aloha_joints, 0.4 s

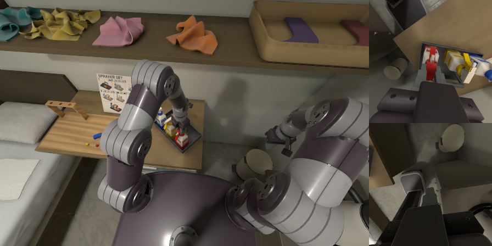R joints 32 -6 57 91 0 38 -33, 334 -362 292, 1 0 -100, 1 -100 0, 0. L joints -18 35 18 103 0 26 158, 418 76 220, -2 1 -100, 65 76 -1, 22. Torso joints 833. Base. Camera 12 7 916, 55 6 -84, 11 -99 0
[-0.306, 0.603, 0.312, 1.804, -0.005, 0.447, 2.750, 0.23, 0.567, -0.113, 0.999, 1.592, 0.006, 0.655, -0.579, 0.00, 0.833, 0.000, 0.000, 0.000]

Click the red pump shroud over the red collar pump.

[-0.301, 0.613, 0.327, 1.807, 0.008, 0.404, 2.734, 0.00, 0.567, -0.113, 0.999, 1.591, 0.006, 0.655, -0.580, 0.00, 0.833, 0.000, 0.000, 0.000]
